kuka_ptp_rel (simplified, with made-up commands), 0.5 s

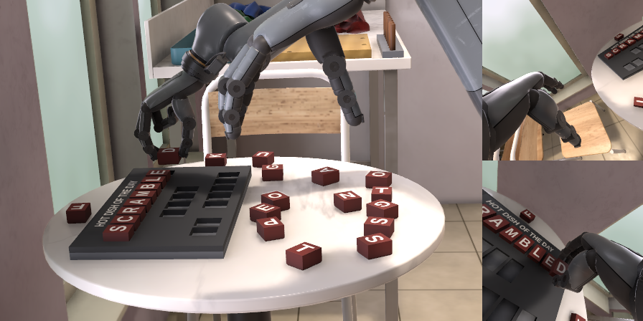R joints 35 80 -61 95 49 -33 50, 611 -431 65, 1 0 -100, 100 -7 1, 31, tips 16 22 123, 26 69 125, 6 69 125, -13 42 57. L joints 9 -2 -33 139 -19 -115 23, 427 99 236, 0 0 -100, -100 0 0, 96, tips 17 13 122, 29 -106 123, 6 -107 125, -18 -107 121. Torso joints 604. Base. Camera 468 872 419, 2 -96 -28, -100 0 -6

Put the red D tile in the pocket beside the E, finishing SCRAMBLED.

R: PTP_REL {A1 0.88, A2 -3.90, A3 -0.41, A4 -6.52, A5 1.11, A6 1.05, A7 -1.90}
R: GRIP(16.2)
L: PTP_REL {A1 0.02, A2 -0.01, A3 0.04, A4 -0.06, A5 0.03, A6 0.03, A7 -0.01}
